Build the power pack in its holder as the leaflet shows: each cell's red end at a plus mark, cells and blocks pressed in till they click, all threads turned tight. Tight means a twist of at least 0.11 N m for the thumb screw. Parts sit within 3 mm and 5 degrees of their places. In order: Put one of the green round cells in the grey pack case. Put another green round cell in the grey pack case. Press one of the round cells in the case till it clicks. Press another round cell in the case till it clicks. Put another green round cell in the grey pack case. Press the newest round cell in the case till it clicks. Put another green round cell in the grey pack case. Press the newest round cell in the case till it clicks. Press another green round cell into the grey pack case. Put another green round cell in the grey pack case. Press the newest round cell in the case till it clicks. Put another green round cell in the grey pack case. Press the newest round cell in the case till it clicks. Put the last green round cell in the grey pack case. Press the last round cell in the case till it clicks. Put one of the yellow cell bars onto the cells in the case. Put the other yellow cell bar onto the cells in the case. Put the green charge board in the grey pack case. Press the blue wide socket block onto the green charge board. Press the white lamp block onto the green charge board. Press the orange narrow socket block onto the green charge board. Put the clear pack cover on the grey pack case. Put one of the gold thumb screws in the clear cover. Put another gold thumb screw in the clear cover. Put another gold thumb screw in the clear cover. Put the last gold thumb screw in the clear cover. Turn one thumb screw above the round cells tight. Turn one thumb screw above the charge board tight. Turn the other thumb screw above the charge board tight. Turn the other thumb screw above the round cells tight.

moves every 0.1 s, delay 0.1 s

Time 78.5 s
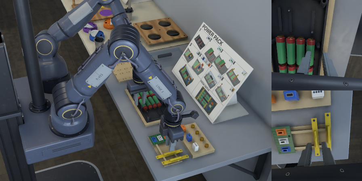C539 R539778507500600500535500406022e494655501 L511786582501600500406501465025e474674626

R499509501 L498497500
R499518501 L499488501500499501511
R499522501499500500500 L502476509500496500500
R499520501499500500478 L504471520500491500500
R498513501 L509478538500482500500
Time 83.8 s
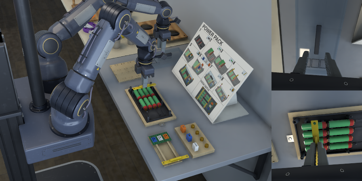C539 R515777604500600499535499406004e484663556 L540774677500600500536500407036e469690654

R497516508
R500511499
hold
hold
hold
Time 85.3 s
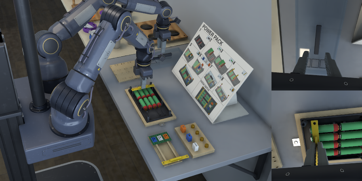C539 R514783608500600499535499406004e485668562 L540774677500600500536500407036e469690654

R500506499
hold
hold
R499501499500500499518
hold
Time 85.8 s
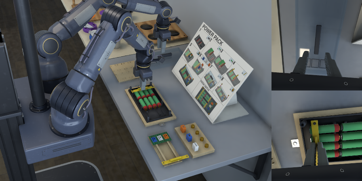C539 R514785608500600499535499406004e485669563 L540774677500600500536500407036e469690654

hold
hold
hold
hold
R500494499
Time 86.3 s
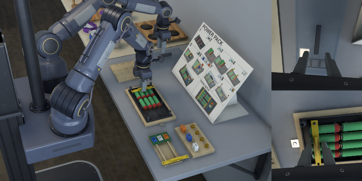C539 R514785608500600499535499406022e485669563 L540774677500600500536500407036e469690654

R500484499
R502477491
R506475477
R512481459
R516491444
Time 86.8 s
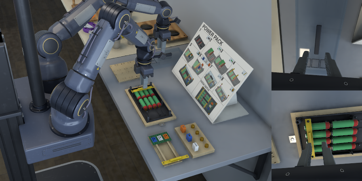C539 R516776602501600499535499406022e484663558 L540774677500600500536500407036e469690654

R519499435
R520501433
R519501435
R519501434
R519501435
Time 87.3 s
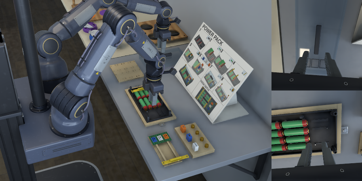C539 R525776569500600499535499406022e489656538 L540774677500600500536500407036e469690654

R519501434500500500500
R519500435
R519500434
R519501434
R519501434
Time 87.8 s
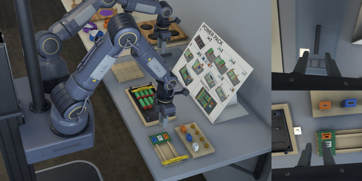C539 R535776535500600500535500406022e493654517 L540774677500600500536500407036e469690654

R519501435
R519501437
R516500447
R511500461
R505500477
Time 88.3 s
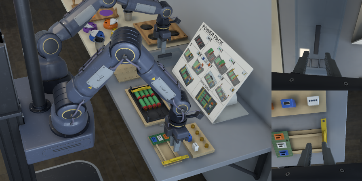C539 R543777504500600500535500406022e495656500 L540774677500600500536500407036e469690654

hold
R500499499
hold
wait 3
R499499501
hold
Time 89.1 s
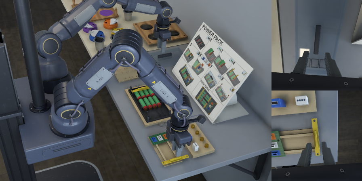C539 R544777500500600500535499406022e495657497 L540774677500600500536500407036e469690654

hold
hold
R499505500
R499511500
R499517500
R499520500
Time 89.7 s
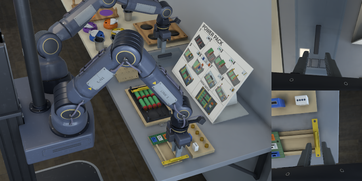C539 R544780500500600499535499406022e498659498 L540774677500600500536500407036e469690654

R499518500
R499514500500500500478
R499507500
R499502500
hold
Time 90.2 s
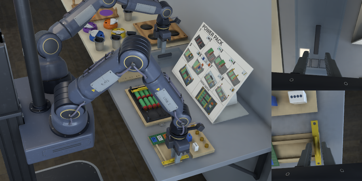C539 R544788500500600499535499406022e502663498 L540774677500600500536500407036e469690654

hold
hold
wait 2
R499490500
R499479501
R497469509
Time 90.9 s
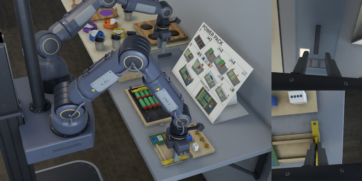C539 R544787500500600499535499406004e501662498 L540774677500600500536500407036e469690654

R493467520
R488476539
R484490554e494491528
R482499564e499495535
R482500564e500498535
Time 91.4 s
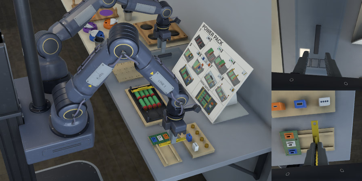C539 R541775515500600499535499406004e493654505 L540774677500600500536500407036e469690654

R481500564e498500535
R482499564e497501536
R481500564e497503538
R482499564e496504539
R482500563
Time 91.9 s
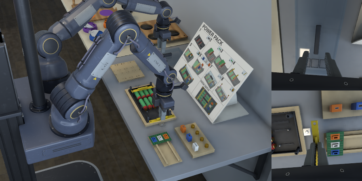C539 R532775549500600499535499406004e492654523 L540774677500600500536500407036e469690654

R482500561
R484504555
R487509544
R492515526
R496518510501500500500
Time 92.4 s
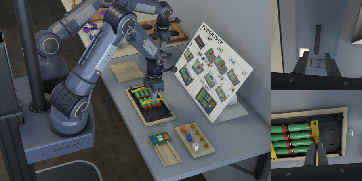C539 R525777579500600499535499406004e490658543 L540774677500600500536500407036e469690654

R499512500
R500504498
L499499499
hold
hold
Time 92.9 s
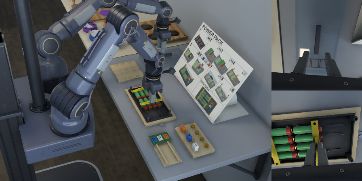C539 R524782581500600500535500406004e491661546 L540774677500600500536500407036e469690654

hold
R500500498
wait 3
R499502499
R499505499
R499506499
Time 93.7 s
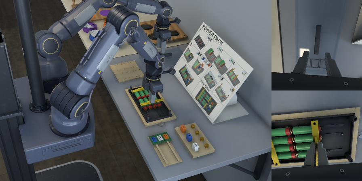C539 R524782581500600500535500406004e491661546 L540774677500600500536500407036e469690654

R500505499
R500503499
hold
hold
R499500499500500500518
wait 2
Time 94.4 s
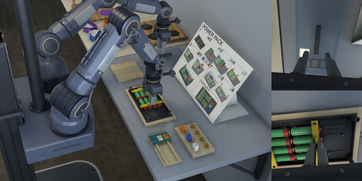C539 R524785581500600500535500406004e492662547 L540774677500600500536500407036e469690654

hold
hold
hold
R500495500
R500486500
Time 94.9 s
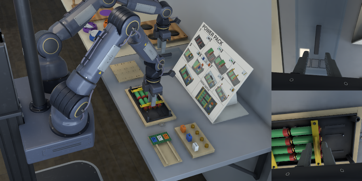C539 R524785581500600499535500406022e492663547 L540774677500600500536500407036e469690654

R501478492500500500510
R502476479
R505482462
R508492447
R509501438
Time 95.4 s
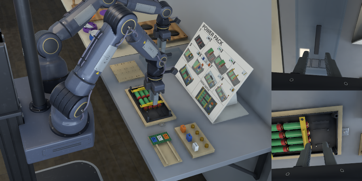C539 R526775570500600500535500406032e490656538 L540774677500600500536500407036e469690654

R510504434
R509503435
R509502437
R507502448
R505502462
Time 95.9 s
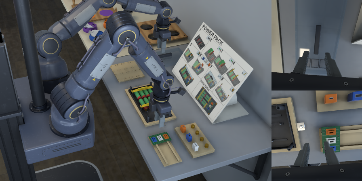C539 R530777537500600500535500406032e492653518 L540774677500600500536500407036e469690654

R502501478
R501500491
hold
hold
R499499500
hold
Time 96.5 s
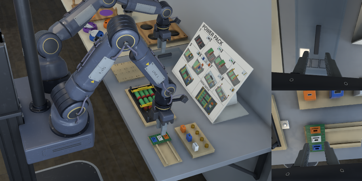C539 R531778529500600499535500406032e492653512 L540774677500600500536500407036e469690654

hold
R499499500
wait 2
R498510500
R498520500
R498525500
R499522500501500500468
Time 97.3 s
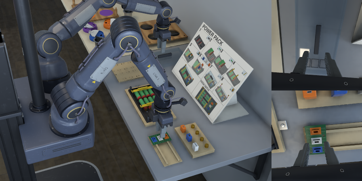C539 R531783530500600499535499406032e495655514 L540774677500600500536500407036e469690654

R499514499
R499505499
R499500500
hold
hold
hold
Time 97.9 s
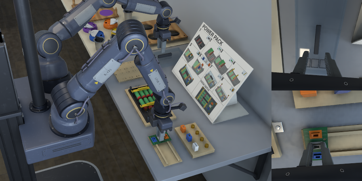C539 R531788530499600500535500406017e499659515 L540774677500600500536500407036e469690654

hold
R499492500
R499482500
R499470504
R498464511
R497471528
R495485544
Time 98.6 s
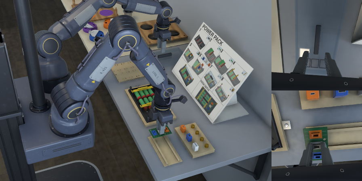C539 R531777532500600500535500406017e492653513 L540774677500600500536500407036e469690654

R495495555
R494499557
R494502558
R494506553
R496517539
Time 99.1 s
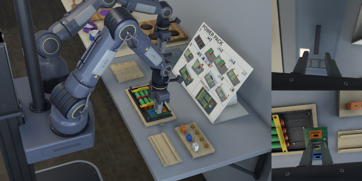C539 R529774559500600500535500406017e491654528 L540774677500600500536500407036e469690654

R497528521
R499528507
R499521501
R499510499500500499500
hold
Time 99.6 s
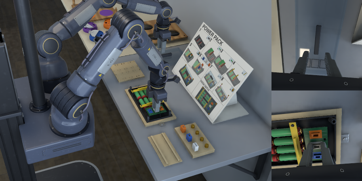C539 R528785570499600500535500406017e496662540 L540774677500600500536500407036e469690654

R499500499
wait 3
R500499499
hold
R500499499
hold
hold
R500502499
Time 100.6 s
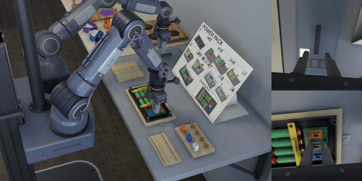C539 R528786570500600500535500406017e496662541 L540774677500600500536500407036e469690654

R500505499
R499507499
R499506499
R499504499
hold
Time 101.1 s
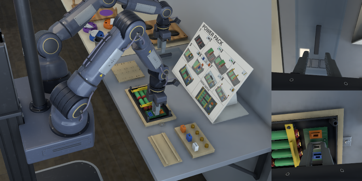C539 R528789570500600500535500406017e497664542 L540774677500600500536500407036e469690654

hold
R499500500500500500515
hold
hold
hold
hold
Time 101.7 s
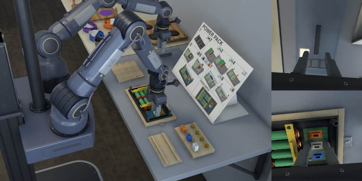C539 R528789570500600500535500406032e497664542 L540774677500600500536500407036e469690654

hold
R500495499
R500487499
R501475497500500500506
R502463495
R510464485
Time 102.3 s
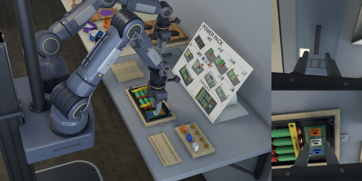C539 R529782569500600500535500406032e495661539 L540774677500600500536500407036e469690654

R522477471
R532490459
R536497454
R537500451
R538500450
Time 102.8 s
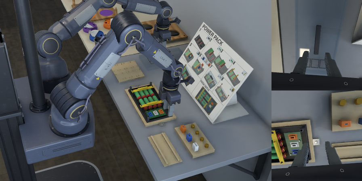C539 R542774552500600500535500406038e496657526 L540774677500600500536500407036e469690654

R536501452
R534500455
R529500462
R520500473
R511500485
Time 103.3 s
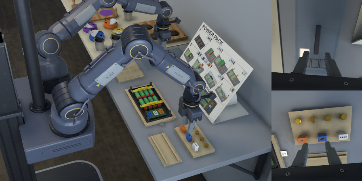C539 R559774529500600500535500406038e503662513 L540774677500600500536500407036e469690654

hold
hold
hold
hold
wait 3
R497509501
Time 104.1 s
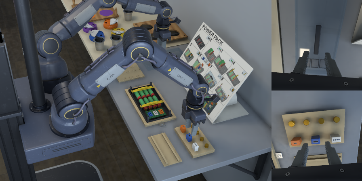C539 R561774526500600500535500406038e504663512 L540774677500600500536500407036e469690654

R496519502
R497524501
R499523500500499500462
R499514500
hold
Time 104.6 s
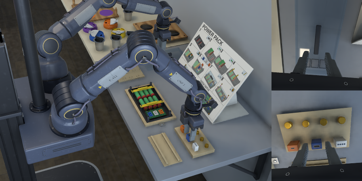C539 R560783527500600500535500406038e508667513 L540774677500600500536500407036e469690654

hold
hold
hold
hold
hold
R499489499
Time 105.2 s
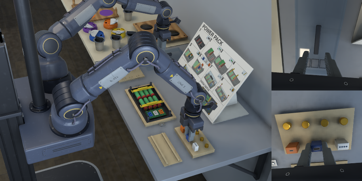C539 R560785527500600500536500407023e509668513 L540774677500600500536500407036e469690654

R498478501
R492468508
R483465517
R469476530
R457490542
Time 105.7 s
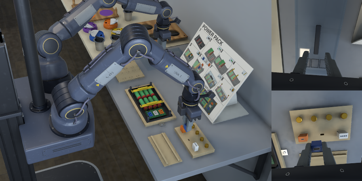C539 R556772532500600500536500407023e502661513 L540774677500600500536500407036e469690654

R452499547
R450499549
R450499549
R452501547
R460511539501501500500
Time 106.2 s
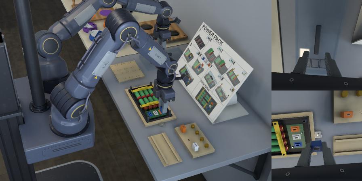C539 R532771557500600499536499407023e492654524 L540774677500600500536500407036e469690654

R470520529
R483525515
R493524505
R499515500
R500505499
